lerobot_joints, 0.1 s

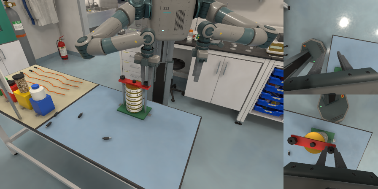R joints 57 48 -63 132 74 -105 107, 450 -231 235, 0 0 -100, 51 86 0, 27. L joints 77 24 -82 121 81 -99 -13, 472 52 269, 0 0 -100, 95 -30 0, 56. Torso joints 856. Base. Camera 1236 -387 712, -81 14 -57, 15 99 2
{"right_j1.pos": 57.2, "right_j2.pos": 48.2, "right_j3.pos": -62.8, "right_j4.pos": 131.7, "right_j5.pos": 74.3, "right_j6.pos": -105.1, "right_j7.pos": 106.9, "right_grip.pos": 21, "left_j1.pos": 76.8, "left_j2.pos": 24.4, "left_j3.pos": -81.5, "left_j4.pos": 120.8, "left_j5.pos": 81.1, "left_j6.pos": -98.8, "left_j7.pos": -12.8, "left_grip.pos": 43, "t1.pos": 855.7, "forward.pos": 0.0, "left.pos": 0.0, "turn_left.pos": 0.0}

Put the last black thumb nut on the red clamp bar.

{"right_j1.pos": 57.4, "right_j2.pos": 48.7, "right_j3.pos": -63.4, "right_j4.pos": 131.5, "right_j5.pos": 74.7, "right_j6.pos": -104.1, "right_j7.pos": 138.1, "right_grip.pos": 0, "left_j1.pos": 76.8, "left_j2.pos": 24.4, "left_j3.pos": -81.5, "left_j4.pos": 120.8, "left_j5.pos": 81.2, "left_j6.pos": -98.8, "left_j7.pos": -12.8, "left_grip.pos": 43, "t1.pos": 855.5, "forward.pos": -0.1, "left.pos": 0.0, "turn_left.pos": 0.0}
